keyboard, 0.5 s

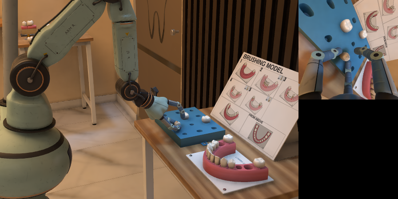R 96 597 1304, 71 64 28, 62 -38 -69, 36, tips 0 -26 146, 22 13 146, -23 13 147. Base. Camera 658, -1 36 93, 100 2 0

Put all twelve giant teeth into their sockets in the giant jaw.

> f1 x22 thumb 0 11 0 index -10 -6 0 middle 10 -6 0
